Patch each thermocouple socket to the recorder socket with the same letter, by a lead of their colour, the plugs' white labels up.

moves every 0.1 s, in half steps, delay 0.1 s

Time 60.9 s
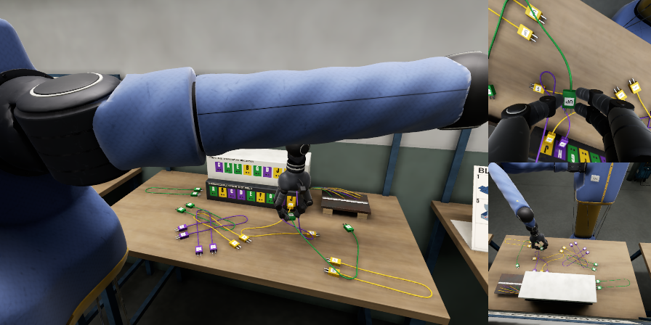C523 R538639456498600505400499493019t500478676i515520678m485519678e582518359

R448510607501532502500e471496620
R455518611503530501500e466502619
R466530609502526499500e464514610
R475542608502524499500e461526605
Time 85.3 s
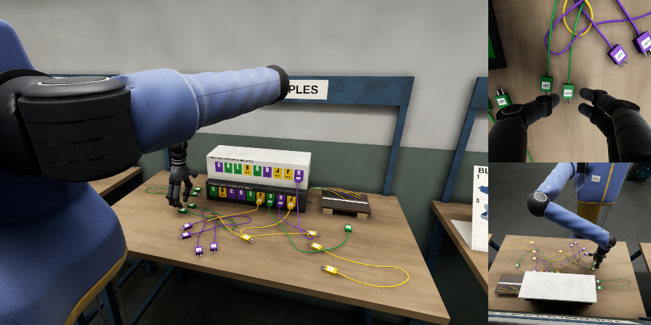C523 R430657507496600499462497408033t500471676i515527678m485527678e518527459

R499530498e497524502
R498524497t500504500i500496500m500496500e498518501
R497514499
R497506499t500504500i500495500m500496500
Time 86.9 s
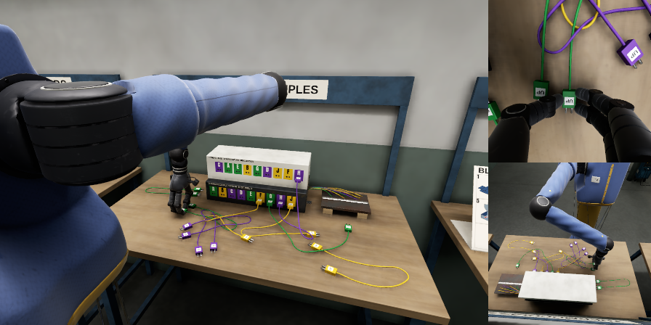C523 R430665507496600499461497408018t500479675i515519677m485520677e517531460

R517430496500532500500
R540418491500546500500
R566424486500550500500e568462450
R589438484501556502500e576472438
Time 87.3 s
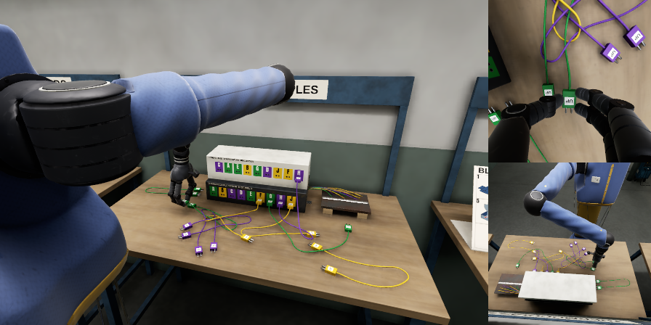C523 R434652506496600500443498418018t500479675i515519677m485520677e524525455

R602460483500560500500e585488429
R608480481500562500500t500527488e581500427
R610488482500562500500
R610496480499562498500
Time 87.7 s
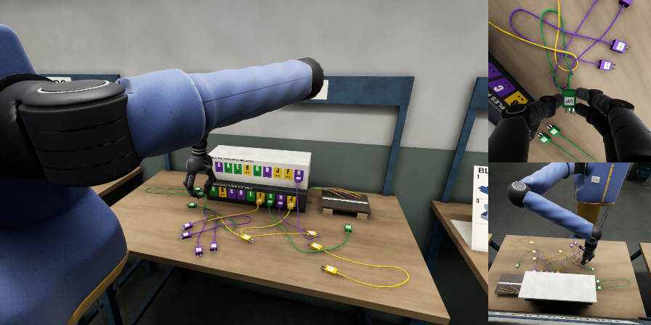C523 R455642503495600504414498449018t500479675i515519677m485520677e541521441

R612496483499564498500
R613502487500562500500e556510427
R609510492500558500500e549510434
R605522505501552497500
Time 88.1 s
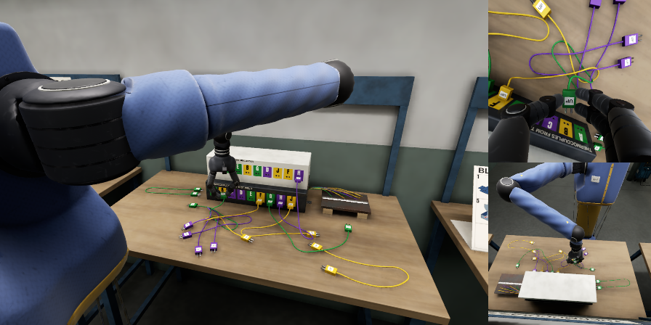C523 R479642500497600505400497493018t500479675i515519677m485520677e555522425

R595532522501546497500
R572550530499536498500
R545550537502524499500t500526488i500479491m500480492
R522540531
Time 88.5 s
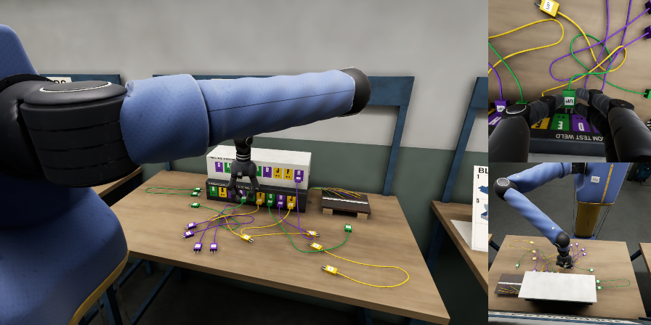C523 R500650503499600505404498527018t500479675i515519677m485520677e560527418

R508526521501502497500
R500508510
R497500502
hold
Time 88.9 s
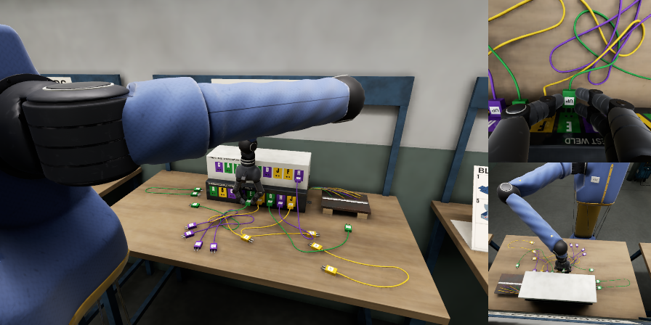C523 R503656508500600505405499531018t500478675i515519677m485520677e558531420

hold
hold
hold
R496498501
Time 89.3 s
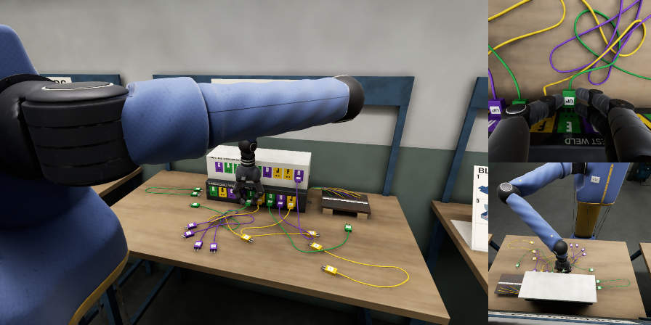C523 R503656508500600505405499531018t500478675i515519677m485520677e558531420

hold
hold
hold
R498496501503500501500
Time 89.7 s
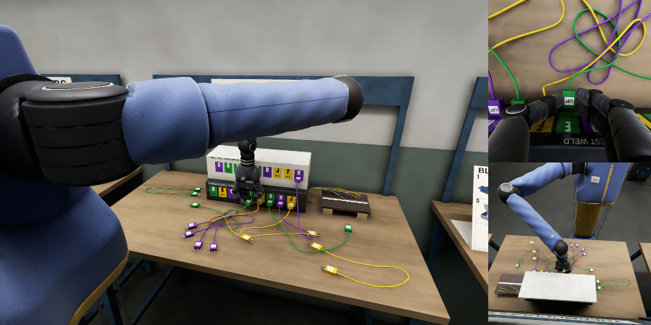C523 R503657508501600505405499531018t500478675i515519677m485520677e558531420

R501496504
R502496506e498498504
R500496507
R501496509503498501500
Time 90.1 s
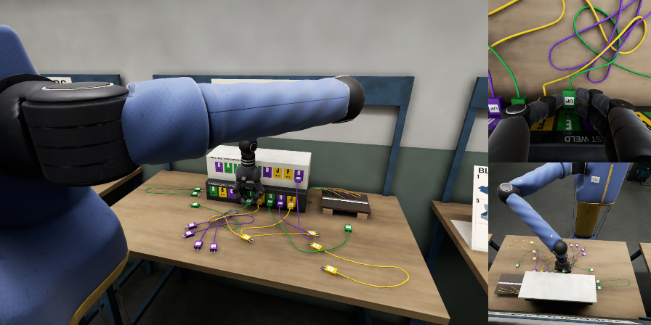C523 R504657510500600506405498531018t500479675i515519677m485520677e558531421

R501496509
R502498510502498499500
R502496510502498499500t500520492i500484494m500484494
R499496506502498499500t500507497i500494498m500495498
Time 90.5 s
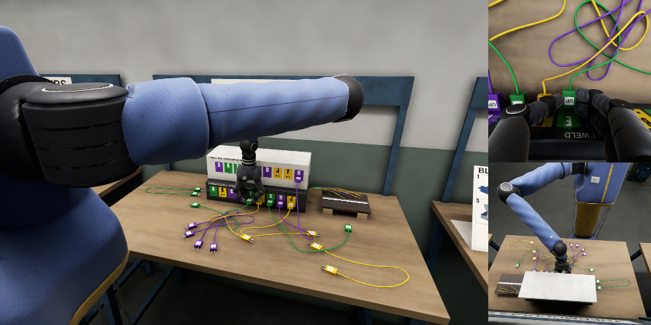C523 R504657511500600507405498530018t500479675i515519677m485520677e558531421

R497496499503498498500t500499500i500501500m500501500
R495498496508494497500t500498500i500502500m500502500
R494500495513490494500i500501500
R492504491521482488500
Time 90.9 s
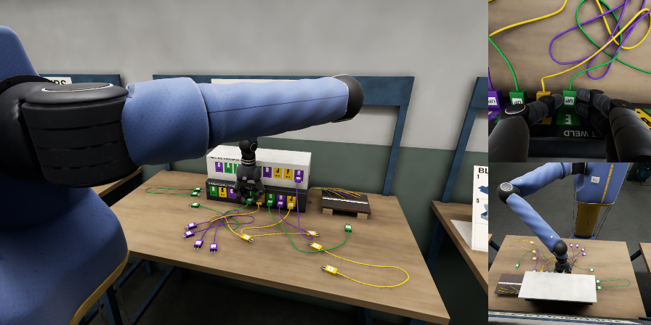C523 R504657512501600510404498528022t500477676i515521678m485521677e559531420

R492508488526476485500
R494510487527474486500
R495510489525478487500t500497501i500500501m500497501e521512461
R496508491516486491500t500497501
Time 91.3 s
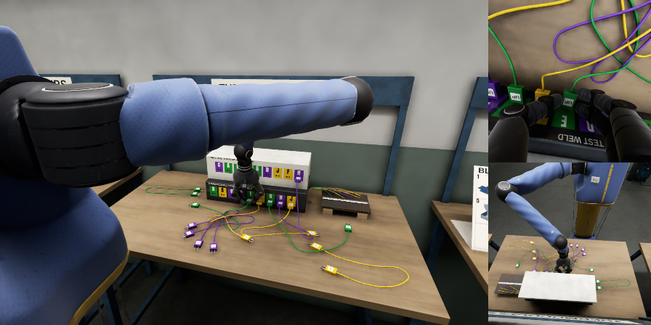C523 R503658511508596526401504513024t500476675i515523678m485522677e563532414

Rm500496500
Rt500509497i500491496m500493497
Rt500521492i500482493m500485493
Rt500530486i500476489m500479490
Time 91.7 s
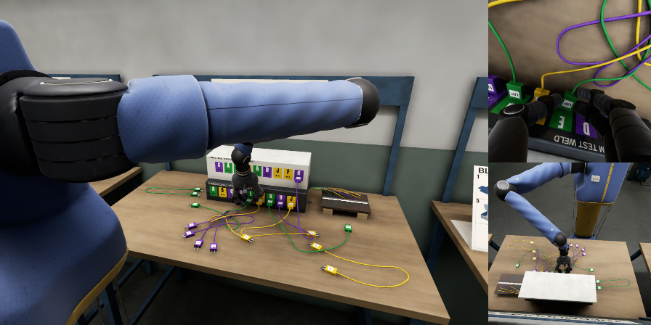C523 R503659510510594534401508507021t500476675i515522678m485518678e564532411

Rt500528487i500479492
R499498498t500528487i500479492m500479491
R501498497
Ri500479491m500478491
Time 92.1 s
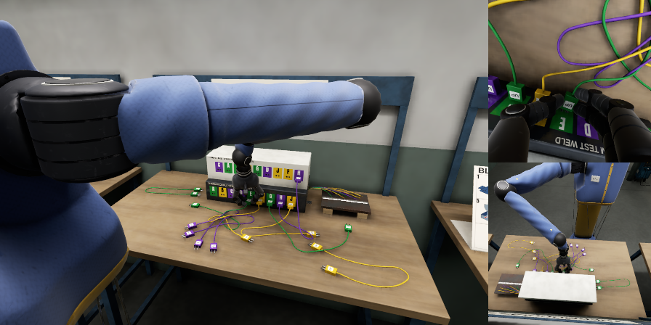C523 R503659510509594534401507507016t500479674i515517676m485517677e564532411

hold
hold
R502492499490490502500
R506488501482482505500
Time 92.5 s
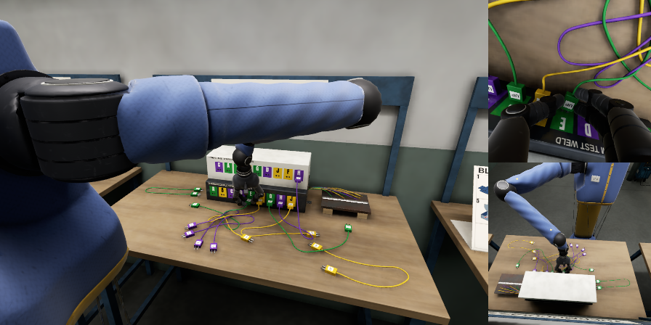C523 R504659510509594533400507507015t500480674i515517677m485518677e565533410

R508488504486484505500
R506492508496490501500
R504494512500494500500
R504496517500496500500
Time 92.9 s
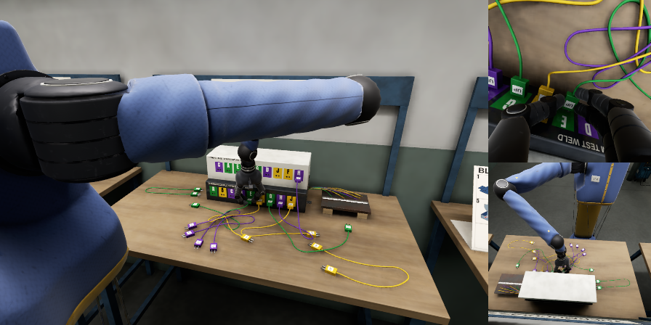C523 R505658510503597526400504496015t500481674i515518677m485519678e564531411

R505496518
R504496517
R504496512
R502496510t500525488i500478491m500477490
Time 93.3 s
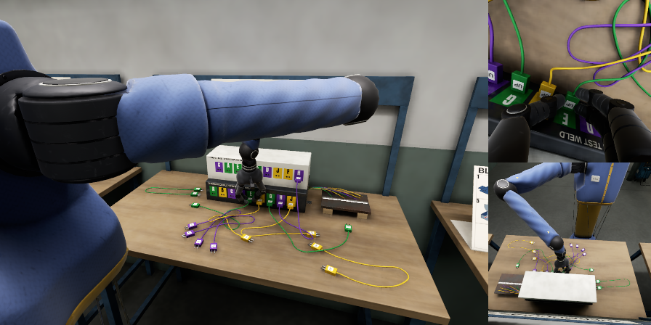C523 R505658512502597525400504494015t500481674i515519677m485519678e563531412

hold
hold
R501496504t500522491i500480493m500480492
R498496501t500511496i500490497m500489496
